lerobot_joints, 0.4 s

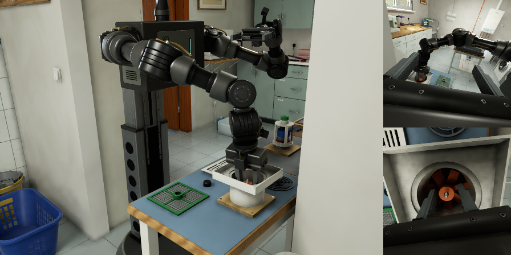R joints 89 20 -116 61 -59 21 -142, 636 -217 918, -3 20 -98, 99 13 0, 43. L joints 56 41 -21 137 -53 3 -80, 431 74 1323, 22 -97 -7, -98 -22 -1, 110. Torso joints 817. Base. Camera 1104 -962 1389, -65 69 -32, 74 68 -2
{"right_j1.pos": 89.3, "right_j2.pos": 20.3, "right_j3.pos": -116.1, "right_j4.pos": 61.3, "right_j5.pos": -58.8, "right_j6.pos": 20.9, "right_j7.pos": -141.8, "right_grip.pos": 39, "left_j1.pos": 56.4, "left_j2.pos": 40.6, "left_j3.pos": -20.8, "left_j4.pos": 137.5, "left_j5.pos": -53.5, "left_j6.pos": 2.5, "left_j7.pos": -79.8, "left_grip.pos": 100, "t1.pos": 816.7, "forward.pos": 0.0, "left.pos": 0.0, "turn_left.pos": 0.0}

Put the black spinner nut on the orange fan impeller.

{"right_j1.pos": 89.4, "right_j2.pos": 20.2, "right_j3.pos": -116.1, "right_j4.pos": 61.1, "right_j5.pos": -59.0, "right_j6.pos": 21.1, "right_j7.pos": -141.7, "right_grip.pos": 39, "left_j1.pos": 56.3, "left_j2.pos": 40.5, "left_j3.pos": -20.8, "left_j4.pos": 137.3, "left_j5.pos": -53.5, "left_j6.pos": 2.5, "left_j7.pos": -80.0, "left_grip.pos": 100, "t1.pos": 817.3, "forward.pos": 0.1, "left.pos": 0.0, "turn_left.pos": 0.0}
